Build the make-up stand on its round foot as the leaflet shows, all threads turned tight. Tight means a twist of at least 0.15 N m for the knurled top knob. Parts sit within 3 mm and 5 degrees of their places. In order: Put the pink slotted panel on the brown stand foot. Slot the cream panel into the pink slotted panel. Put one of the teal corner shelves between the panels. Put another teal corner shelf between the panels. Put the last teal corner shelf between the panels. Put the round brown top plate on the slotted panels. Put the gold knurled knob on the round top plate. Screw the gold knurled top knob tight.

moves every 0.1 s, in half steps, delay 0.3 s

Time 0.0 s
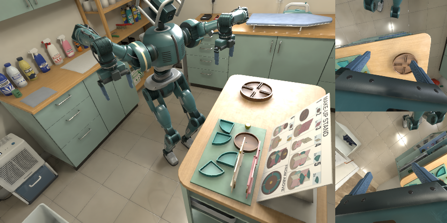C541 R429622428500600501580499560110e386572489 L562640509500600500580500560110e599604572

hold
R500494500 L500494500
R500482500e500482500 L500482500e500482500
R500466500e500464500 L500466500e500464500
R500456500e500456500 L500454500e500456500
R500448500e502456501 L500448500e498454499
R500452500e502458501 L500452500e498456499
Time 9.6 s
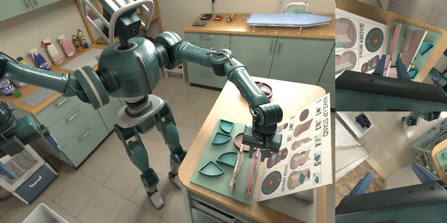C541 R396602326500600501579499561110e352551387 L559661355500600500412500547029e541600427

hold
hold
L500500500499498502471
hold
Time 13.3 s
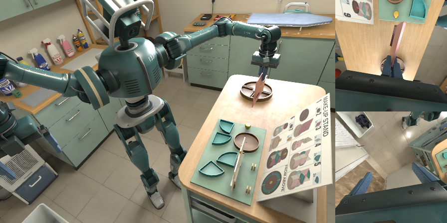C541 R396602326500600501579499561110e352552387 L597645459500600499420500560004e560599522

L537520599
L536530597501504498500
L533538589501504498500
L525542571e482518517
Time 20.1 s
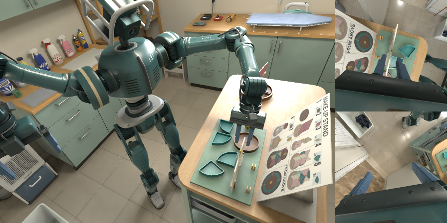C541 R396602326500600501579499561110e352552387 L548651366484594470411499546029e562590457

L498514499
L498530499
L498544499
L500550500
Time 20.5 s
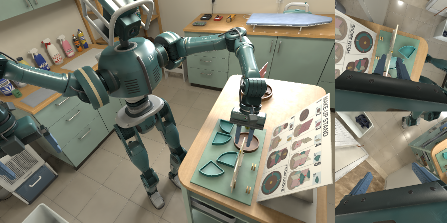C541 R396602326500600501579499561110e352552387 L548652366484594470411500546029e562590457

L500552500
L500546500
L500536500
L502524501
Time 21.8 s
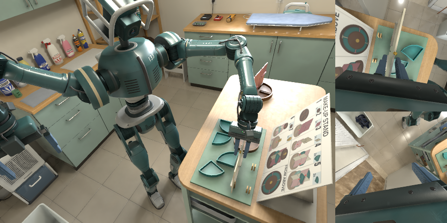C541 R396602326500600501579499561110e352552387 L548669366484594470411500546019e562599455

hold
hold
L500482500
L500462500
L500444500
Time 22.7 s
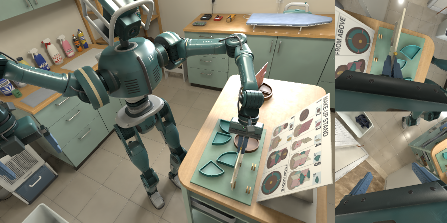C541 R396602326500600501579499561110e352552387 L548662366484594470411500546004e562595456

L525416549498470495500e506448559
L533428563497466492500
L536438571497466490500
L538448576497468490500
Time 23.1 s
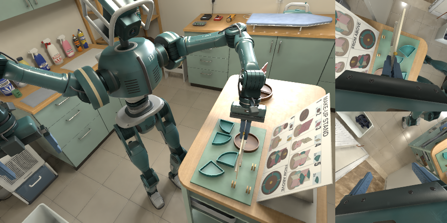C541 R396602326500600501579499561110e352552387 L550644370489594468408502539004e563586462

L539458579500468489500
L542464582500466489500
L542468586500466489500
L543472591500466489500e493500575
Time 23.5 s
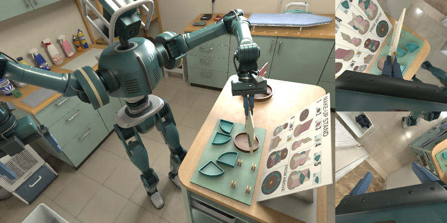C541 R396602326500600501579499561110e352552387 L558630385504593464401509513004e564578480

L544476594502466490500
L543480595503466493500
L544484598502466494500
L543486600502468496500
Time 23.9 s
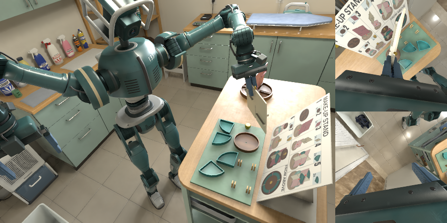C541 R396602326500600501579499561110e352552387 L567622405521592467402518487004e563577497

L543488602501468498500
L543492600502468501500
L542494599500470504500
L542496599497472507500
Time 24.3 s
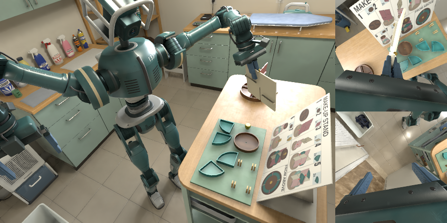C541 R396602326500600501579499561110e352552387 L576619426532591475410522463004e561584513

L541498601497472507500
L541500601494472509500
L542502599494472509500
L542504599494478510500
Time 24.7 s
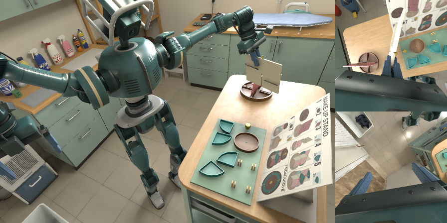C541 R396602326500600501579499561110e352552387 L586617448535592481420518443004e557596527

L541504596492484510500
L539506596493490508500
L539510596493496506500
L539514594494500504500e469518528
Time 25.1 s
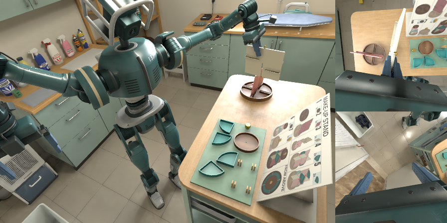C541 R396602326500600501579499561110e352552387 L594618470531593483432510428004e551609536

L536516591496502505500e468504530
L531516573e475496524
L522516552e482496517
L514512529500500500500e487496512
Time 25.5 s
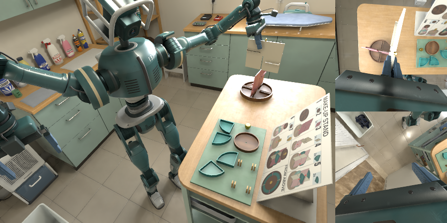C541 R396602326500600501579499561110e352552387 L603620491527594478435501424004e545616542

L508506516e490496509
L503502508
L501500503
hold
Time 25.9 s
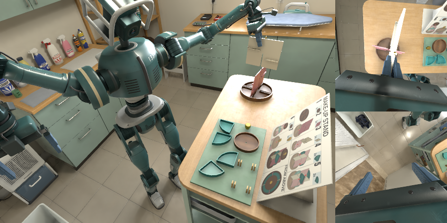C541 R396602326500600501579499561110e352551387 L608624504525594477434500425004e541615546

L500500500
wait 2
L500510500498500499500
L501522498
L500536500
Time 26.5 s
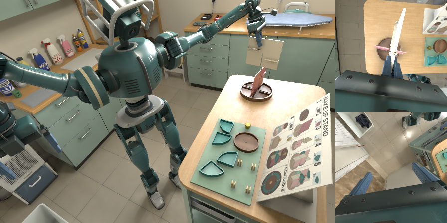C541 R396602326500600501579499561110e352552387 L609624505525594477434500425004e540615546

L500546500
L500556500
L499560502e478522511
L499558502
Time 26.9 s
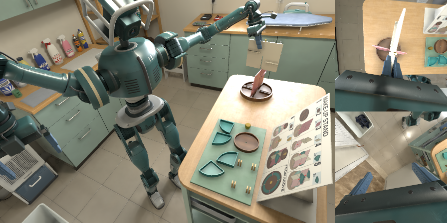C541 R396602326500600501579499561110e352552387 L609629505526594477434499425004e538616547

L500554500
L500550500
L499546502
L499550502e487512505
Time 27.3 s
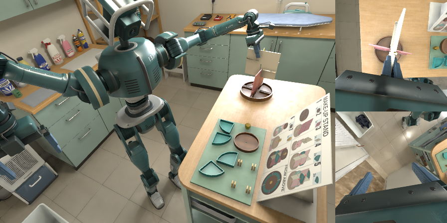C541 R396602326500600501579499561110e352552387 L609642505526594476434499425004e534620550

L502558501e488514504
L500552500e490512503
L497544501501500498500
L499534502
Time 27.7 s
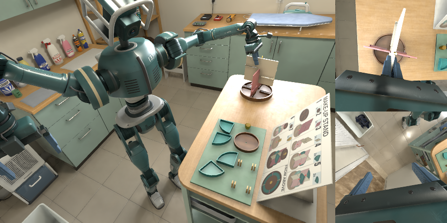C541 R396602326500600501579499561110e352552387 L609653505526594477434499425004e531621551

L500528500
L500524500
L499520502
L499510502
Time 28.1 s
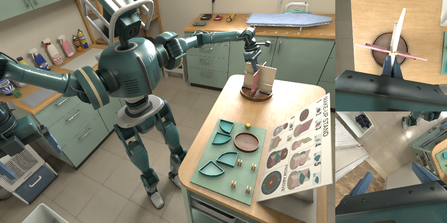C541 R396602326500600501579499561110e352552387 L609664505526594477434500425004e529623552

hold
L501504503500500500500
hold
hold
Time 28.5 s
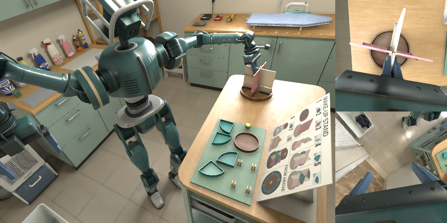C541 R396602326500600501579499561110e352552387 L609667505526594477434499425004e528623552

L499506502500500500521
hold
hold
L501500498501500498500
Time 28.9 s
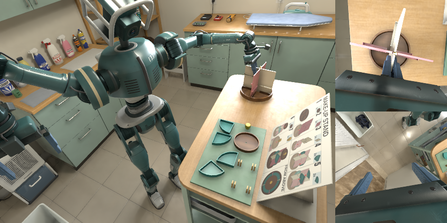C541 R396602326500600501579499561110e352552387 L609667505526594476434499425004e529623552

L501498498
hold
L500496500
L500480500
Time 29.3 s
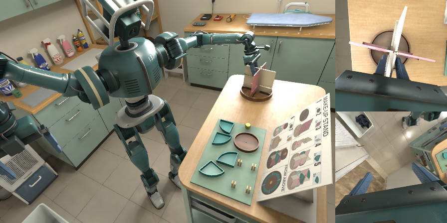C541 R396602326500600501579499561110e352552387 L609668505526594477434499425025e528623552

L500462500e503498499
L500448500e509500495
L501438498e510494496
L497438492e513490495
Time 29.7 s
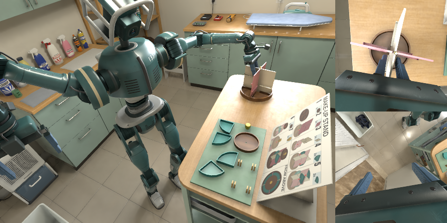C541 R396602326500600501579499561110e352552387 L609666505526594477434500425025e529623552

L492444484e513490495
L479458461499496502500e513490495
L465472438501490503500e513490495
L455482419502484501500e520490489
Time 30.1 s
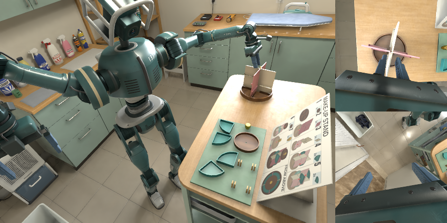C541 R396602326500600501579499561110e352552387 L608653504526594477434500425025e531622551

L450490411501480503500e525484486
L449496408502480505500e537476478
L447500407504478506492e547470470
L448504405504478506500e552468463
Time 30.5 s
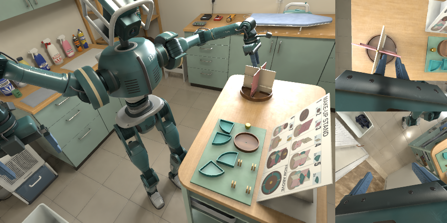C541 R396602326500600501579499561110e352552387 L601646492527594479440500420025e534620550

L447506407503478508500
L447506407501478507500
L447508407501478507500
L447510407501478507500
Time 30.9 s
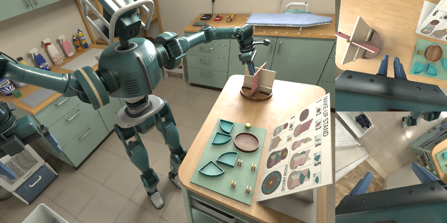C541 R396602326500600501579499561110e352552387 L590646471526596487453500411017e544613543

L447512407500478504500
L447514407499478502500
L447514407497478501500e538456397
L450516406498478499500
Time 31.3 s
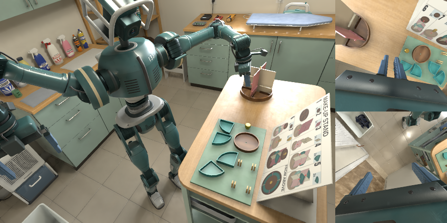C541 R396602326500600501579499561110e352552387 L578648450523597493469500405017e557602528

L452516407498478495500
L450520406497478492500
L451520409497478490500
L453522409499478487500e491486369
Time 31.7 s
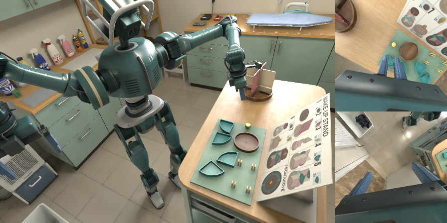C541 R396602326500600501579499561110e352552387 L567651430524597497486500401017e566593505

L453524409500478485500e477488365
L453526409500480483500
L452530411500480483500
L453534414500478483500
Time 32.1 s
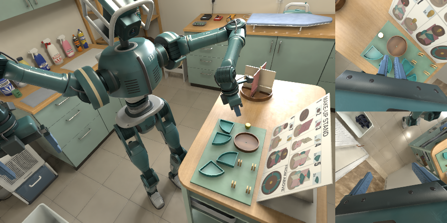C541 R396602326500600501579499561110e352552387 L556656409531595501503500400017e567589476

L454536416502478484500
L456542417504480484500
L457548420504480484500
L460560430503482486500
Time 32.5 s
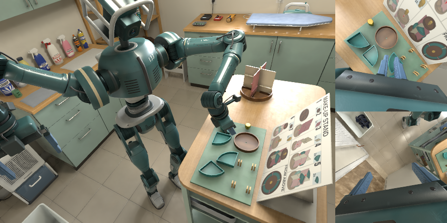C541 R396602326500600501579499561110e352552387 L544664387544589510522500402017e553593441

L465568438503484488500
L475564455501488492500
L485554472500494496500
L495536485501498498500
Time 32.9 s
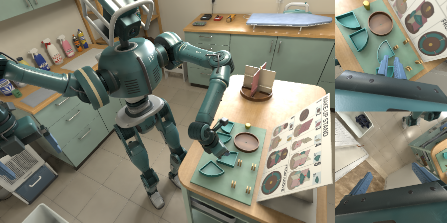C541 R396602326500600501579499561110e352552387 L536674372550584520535501406017e538602425

L497520492500498500500
L498510495
L499506497
hold
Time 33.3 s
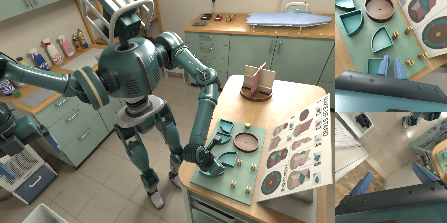C541 R396602326500600501579499561110e352552387 L532685365552582524542501409017e525613417

hold
L502510501499502497500
L500520500
L500530500
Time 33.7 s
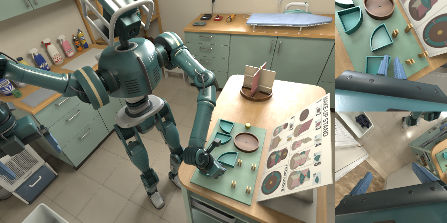C541 R396602326500600501579499561110e352552387 L531687364552582524542500409017e524614417

L500534500
L500528500498502499500
L500518500
L500510500500500500500
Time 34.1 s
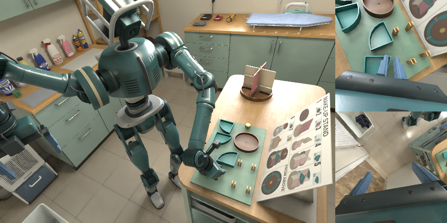C541 R396602326500600501579499561110e352552387 L531691364553581524541499409017e523616417

hold
hold
L500500500500500500483
hold
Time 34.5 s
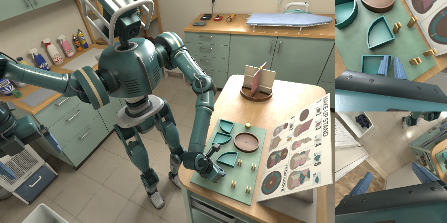C541 R396602326500600501579499561110e352552387 L531695364554581523541499409017e521619417

hold
hold
hold
hold
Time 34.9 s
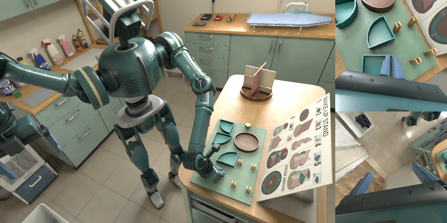C541 R396602326500600501579499561110e352552387 L531695364554581523541499409004e521619416

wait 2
L500482500
L503464503
L515456515
L528454531
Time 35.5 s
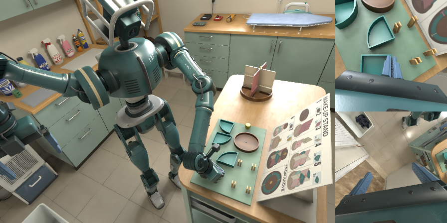C541 R396602326500600501579499561110e352552387 L531695364554581523541499409003e521619417

L545458553500496500500
L558462569e578450547
L564468576501494503500
L565474578502494501500
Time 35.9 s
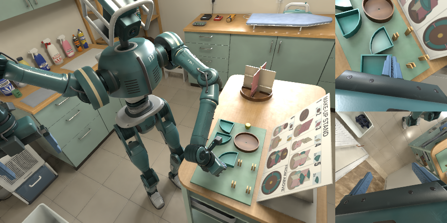C541 R396602326500600501579499561110e352552387 L535686367554581523541498409003e529612419

L567478579502494501500
L569480580
L569482580502494501500
L567484579
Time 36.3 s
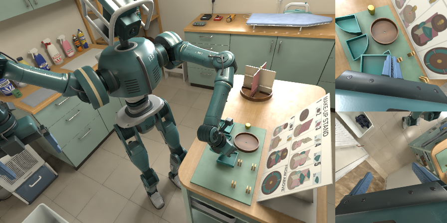C541 R396602326500600501579499561110e352552387 L548679384553582524544498410003e546602432

L566486581500496500500
L566488581500494500500
L568488582501494498500e529482583
L566490581503496499500e524486585
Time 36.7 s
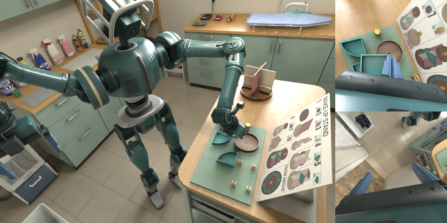C541 R396602326500600501579499561110e352552387 L563675401551582526547499412003e559597449

L564490580502496501500e522510593
L566492583500494500500
L567494584500494500500
L564494580500496500500
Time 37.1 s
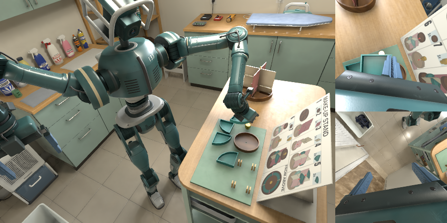C541 R396602326500600501579499561110e352552387 L578672419551582528550499413003e566594469

L564498582502496501500e498520585
L565498585501496498500
L565500585501494498500
L564502582
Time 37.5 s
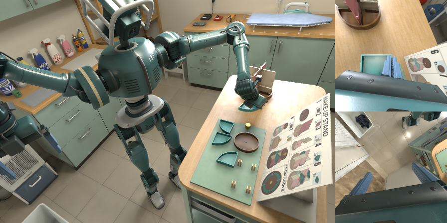C541 R396602326500600501579499561110e352552387 L592671438549582530553499415003e568596490

L561506583500496500500
L560510585500496500500
L558514584500496500500
L554518580500496500500
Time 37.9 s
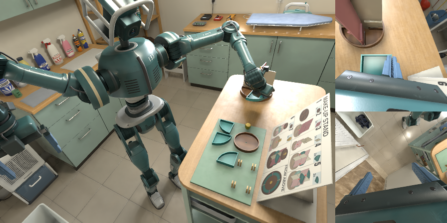C541 R396602326500600501579499561110e352552387 L607671456548582532556499417003e566600508

L542520567
L530516549
L517510528
L508506516500498500500
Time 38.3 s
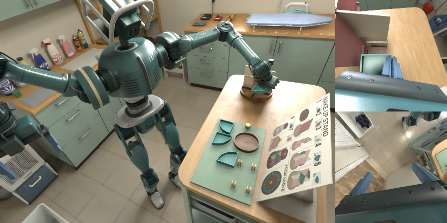C541 R396602326500600501579499561110e352552387 L621675477547582533559499419003e561604521

L503504508
L501502503
hold
hold
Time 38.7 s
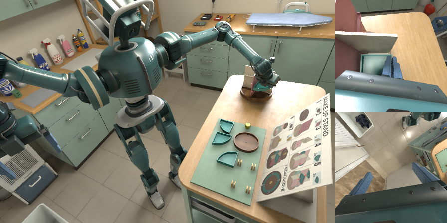C541 R396602326500600501579499561110e352552387 L624677483547582533559499419003e560604522

L501502507497500497500
L502506512496500494500
L500510511495500496500
L499512508
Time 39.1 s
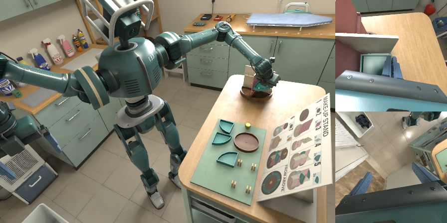C541 R396602326500600501579499561110e352552387 L625677483547582533559498420003e560604523

L500514504498500499500
L500512500
L500506500
L500502500
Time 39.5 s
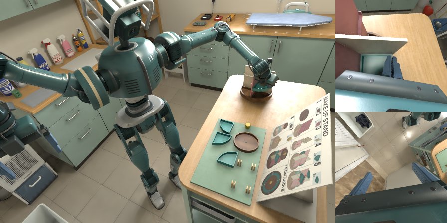C541 R396602326500600501579499561110e352552387 L625680486549582531559495420003e559605525

hold
hold
L500502500500500500511
hold
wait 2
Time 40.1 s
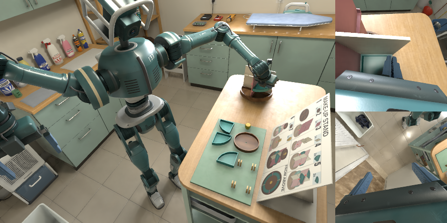C541 R396602326500600501579499561110e352552387 L625681486549581531560494420003e559605525

L500494500
L500484500
L501476498
L501474498
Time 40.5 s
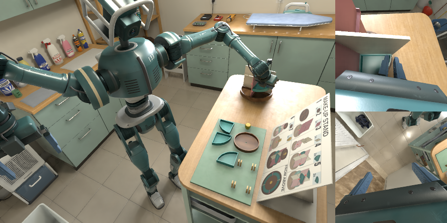C541 R396602326500600501579499561110e352552387 L625681485549581531559494420014e559605525

L501480498
L501488498
L500494500
L500496500
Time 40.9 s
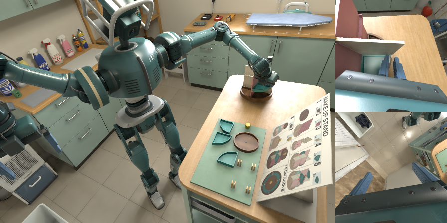C541 R396602326500600501579499561110e352552387 L625676485549581531559494420014e558605526

hold
hold
hold
L493492486500502500500
